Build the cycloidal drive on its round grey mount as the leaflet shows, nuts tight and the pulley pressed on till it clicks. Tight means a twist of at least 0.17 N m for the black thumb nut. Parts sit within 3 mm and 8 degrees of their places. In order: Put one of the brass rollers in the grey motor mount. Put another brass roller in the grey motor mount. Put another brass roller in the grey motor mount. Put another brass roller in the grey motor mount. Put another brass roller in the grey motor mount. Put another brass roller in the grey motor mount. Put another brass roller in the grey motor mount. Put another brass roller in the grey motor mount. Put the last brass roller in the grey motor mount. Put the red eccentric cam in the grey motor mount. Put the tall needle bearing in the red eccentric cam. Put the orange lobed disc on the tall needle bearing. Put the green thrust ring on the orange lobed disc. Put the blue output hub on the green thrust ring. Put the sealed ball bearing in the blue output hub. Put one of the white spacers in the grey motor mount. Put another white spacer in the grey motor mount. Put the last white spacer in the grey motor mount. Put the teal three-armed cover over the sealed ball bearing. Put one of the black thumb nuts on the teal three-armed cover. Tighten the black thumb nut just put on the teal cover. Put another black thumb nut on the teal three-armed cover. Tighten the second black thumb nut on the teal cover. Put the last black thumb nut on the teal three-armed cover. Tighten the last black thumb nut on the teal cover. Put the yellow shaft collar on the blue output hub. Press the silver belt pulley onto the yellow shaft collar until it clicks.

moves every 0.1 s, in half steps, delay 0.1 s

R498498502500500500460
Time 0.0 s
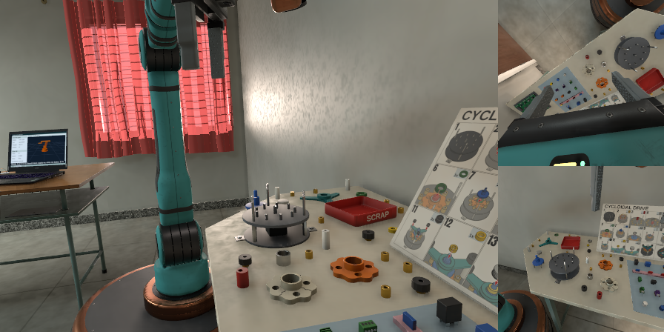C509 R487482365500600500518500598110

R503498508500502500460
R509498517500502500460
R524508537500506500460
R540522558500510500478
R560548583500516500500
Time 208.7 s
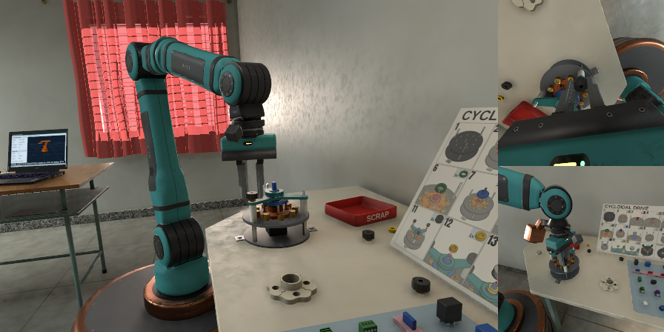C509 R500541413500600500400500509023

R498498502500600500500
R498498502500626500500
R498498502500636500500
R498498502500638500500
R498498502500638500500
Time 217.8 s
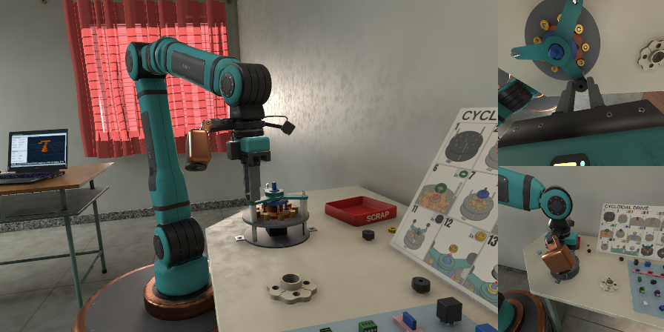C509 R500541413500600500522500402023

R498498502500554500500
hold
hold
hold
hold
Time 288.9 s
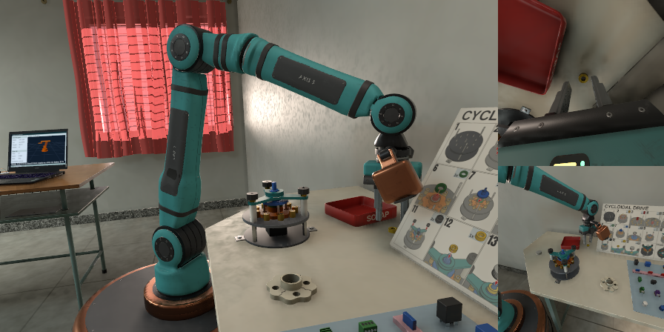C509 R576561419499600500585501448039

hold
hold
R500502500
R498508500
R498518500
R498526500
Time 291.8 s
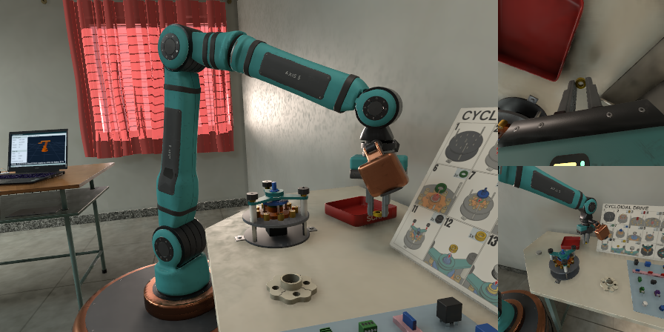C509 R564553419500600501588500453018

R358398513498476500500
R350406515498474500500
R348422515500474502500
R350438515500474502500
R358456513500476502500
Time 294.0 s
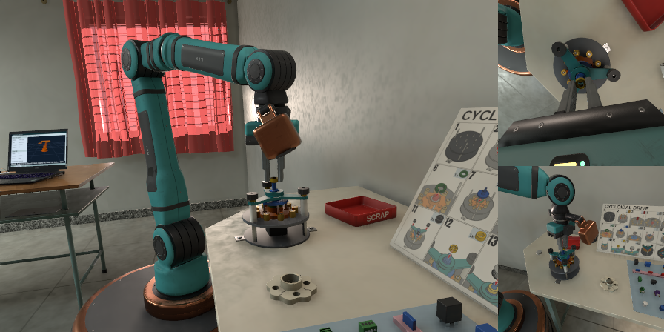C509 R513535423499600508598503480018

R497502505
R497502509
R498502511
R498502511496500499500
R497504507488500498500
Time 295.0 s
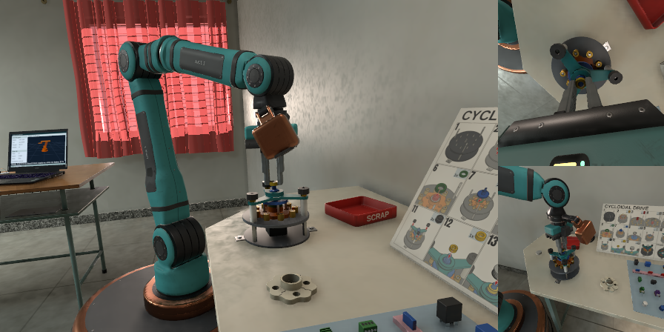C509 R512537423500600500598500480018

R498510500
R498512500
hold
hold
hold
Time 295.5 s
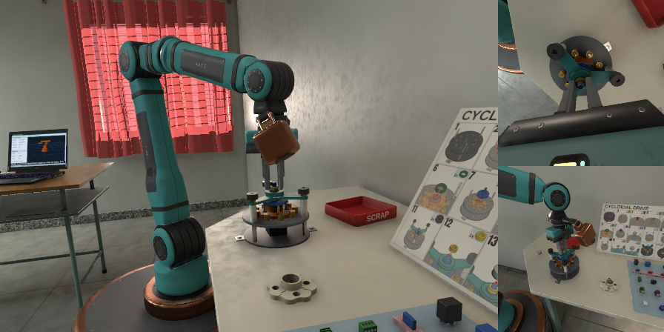C509 R512540423500600500598500480018

R498498502500500500510
R498498502500500500508
hold
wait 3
R498484502
R499472506
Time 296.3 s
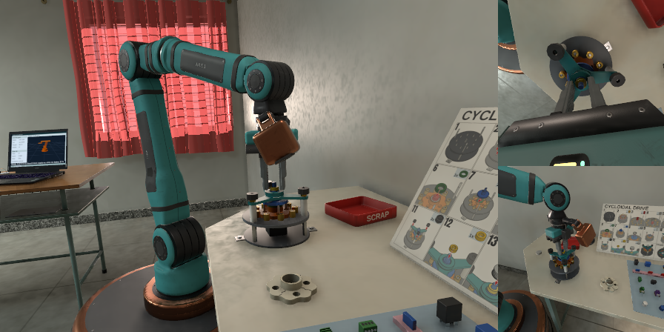C509 R512540423500600500598500480026

R501456520500496500500
R505452542500492500527
R512466573500488500500
R517490605500484500500
R522526632500478500500
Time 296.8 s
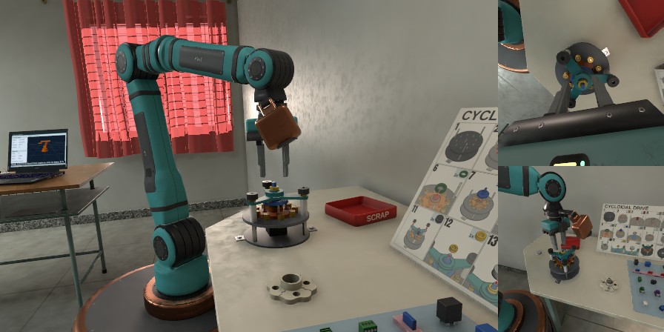C509 R514532431500600500599500485053

R525552650500472500500
R526580658502470498500
R526598656502470498500
R524606646502474498500
R522602632502476500500
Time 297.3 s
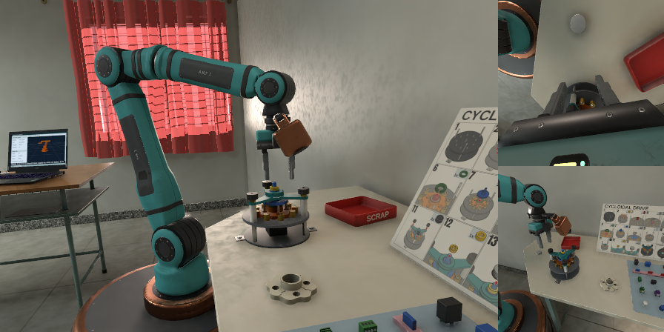C509 R519546462500600499600500504053

R515582605502482500500
R510558575504488499500
R505534544504494497500
R502516522
hold
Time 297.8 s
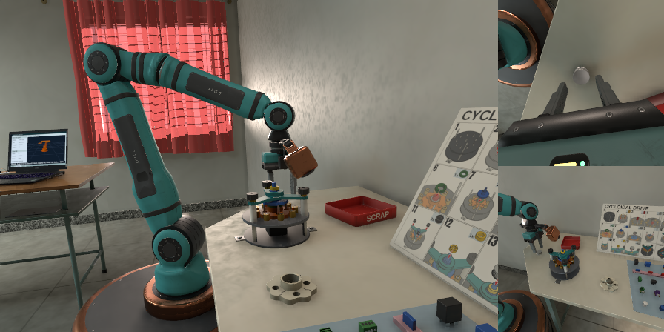C509 R522560480500600500599500515053

hold
R498498500500500500500
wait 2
R498502500
R498508498
R498518498
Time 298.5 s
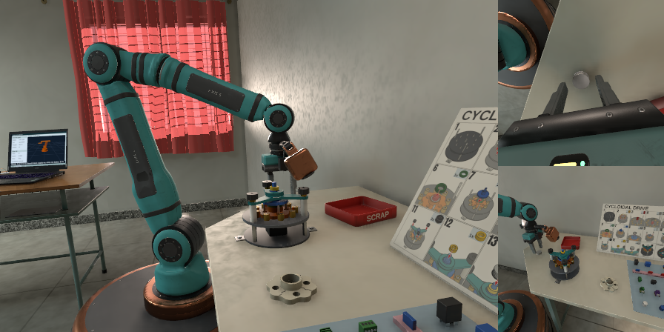C509 R522561480500600500599500515053

R497526496
R498526498
R498520498
hold
hold
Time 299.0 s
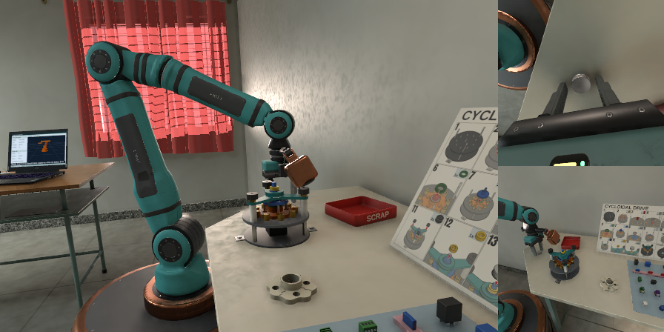C509 R522566480500600500599500515053

hold
R500498500500500500460
R500498500500500500460
R498498500500500500460
R498498500500500500490
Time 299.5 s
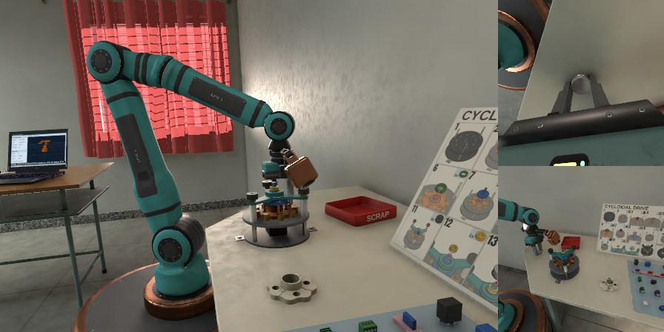C509 R522566480500600500599500515032

R498498500500500500490
R498498500500500500490
hold
R498498500
hold
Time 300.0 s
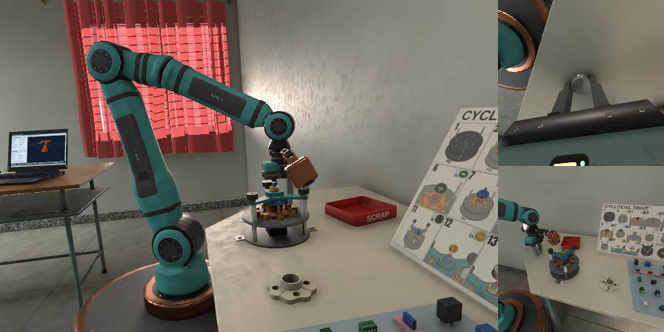C509 R522566480500600500599500515032

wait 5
R498500500
R498500498
hold
hold
hold
R498486498
R497470494
R495438481
R492412461
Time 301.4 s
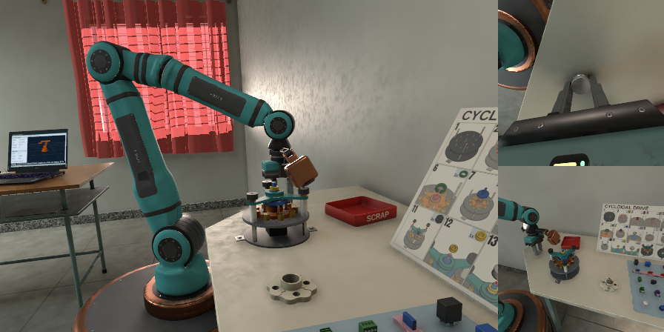C509 R522563479500600500599500515032

R487388431
R482376406
R476378380
R473392363
R471420351
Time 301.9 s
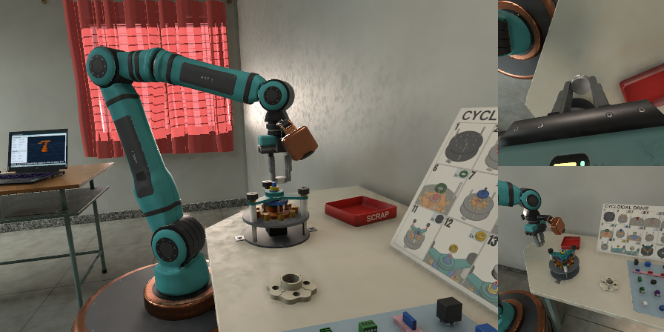C509 R519540462500600501599499515032

R471450347
R472474355
R474490368
R478496394
R483500420
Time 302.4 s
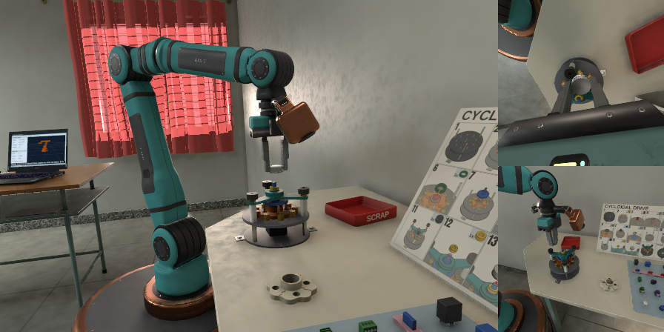C509 R514532432500600501599500515032

R490504449
R493510473
R498510490
hold
R498500500
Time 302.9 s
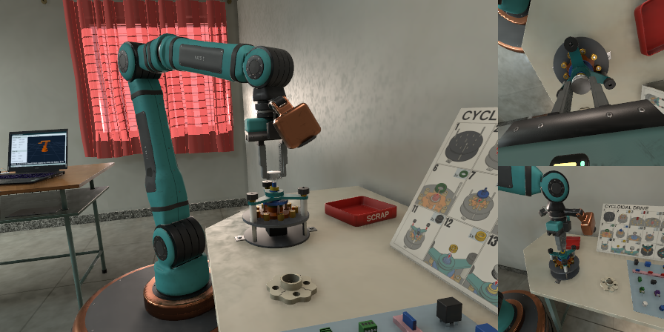C509 R512533423500600500599500515032

hold
hold
R498500500502500500500
R498502500506500501500
R500506498508500501500
R500506498511500502500
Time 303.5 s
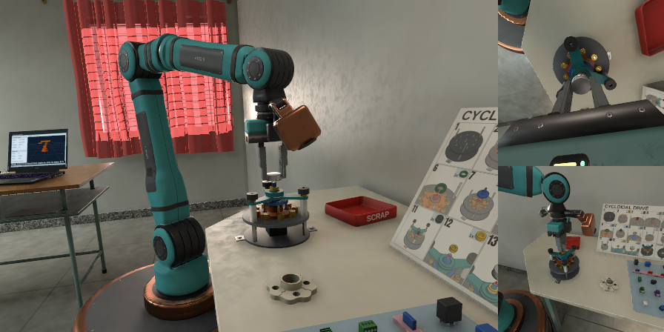C509 R512534423499600503599500515032

R500506498508500501500
R498506498506500501500
R498504502
R497502507
R497502509
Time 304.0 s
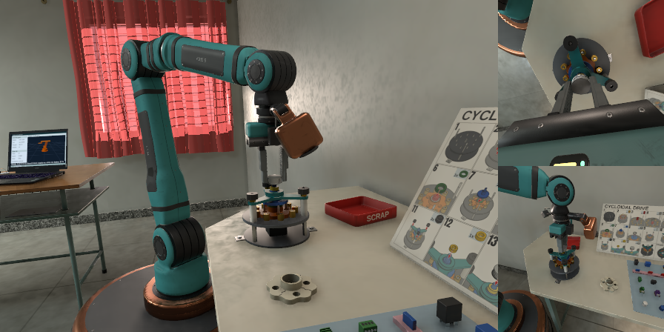C509 R512535423499600507599500515032

R496502511
R497504509496500499500
R497506507489500498500
R498506502486500498500
R500504498
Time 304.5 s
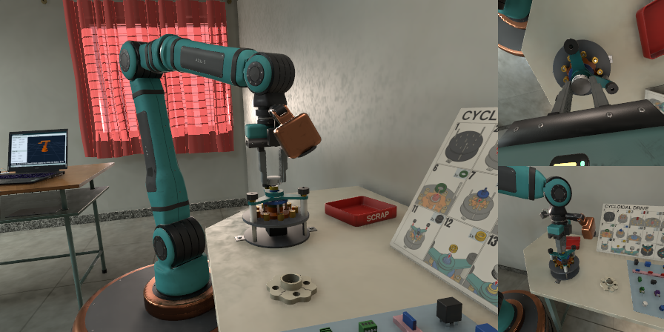C509 R512536424500600502599500515032

R499506496
R499504496
hold
hold
R498504500
R498510500
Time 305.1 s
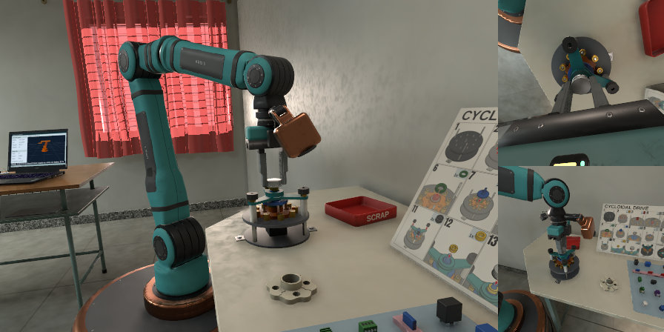C509 R512537424500600500599500515032

R498514500
R498518500
R498520500
R498522500
hold
R498520500500500500500
R498514500
R498506500
R498500500
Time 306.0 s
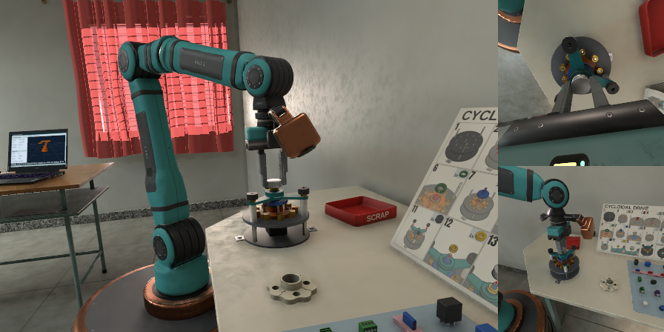C509 R512537424500600500599500515032

R498496500
R498494500
hold
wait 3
R498498500500500500510
R498498500500500500508
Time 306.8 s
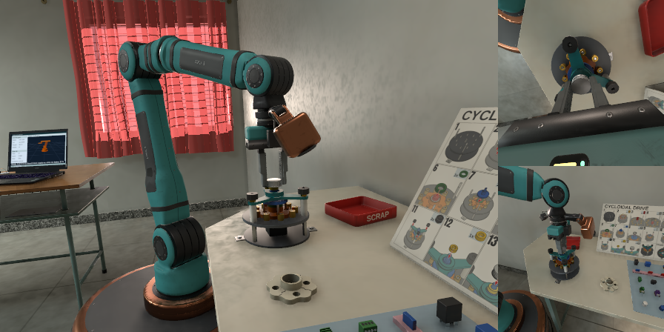C509 R512537423500600500599500515032

hold
hold
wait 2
R498486500
R498470500500500500530
R498438500
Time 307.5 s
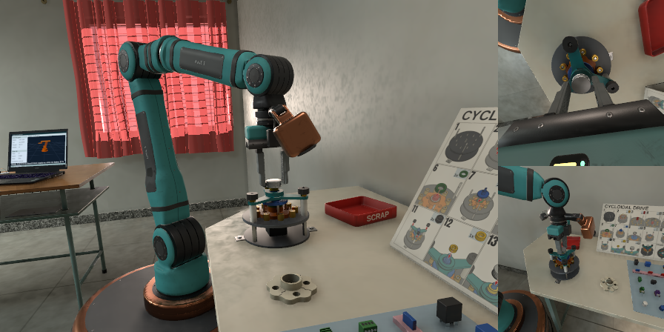C509 R512535423500600500599500515041

R498412500
R498398502
R498402502
R498426500
R498452500
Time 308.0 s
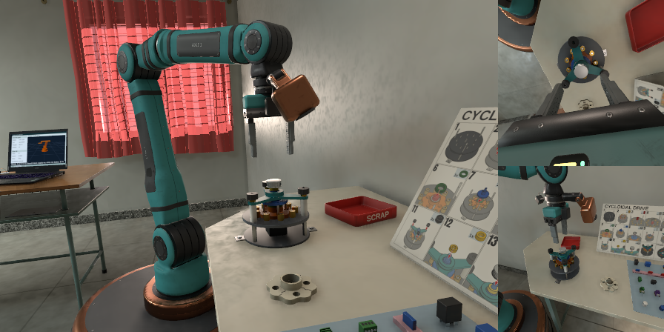C509 R512517423500600500599500515070

hold
hold
hold
hold
hold
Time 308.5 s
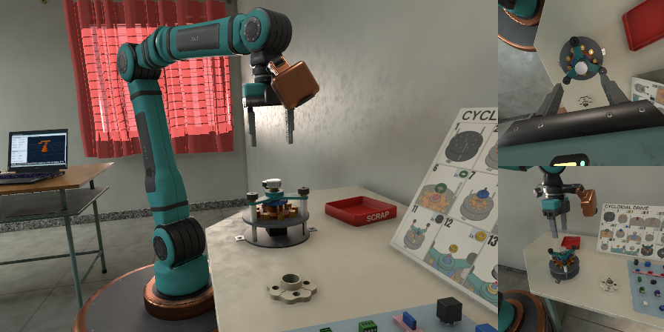C509 R512515423500600500599500515070

hold
hold
hold
hold
hold
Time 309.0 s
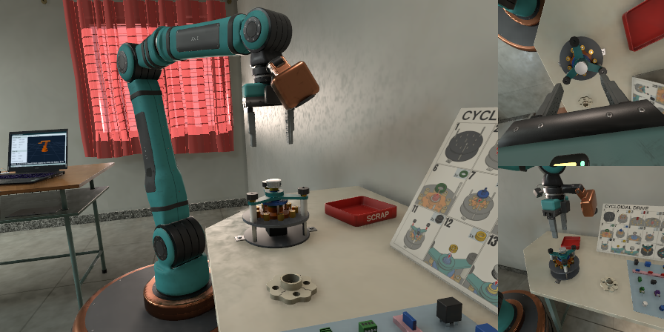C509 R512515423500600500599500515070

done
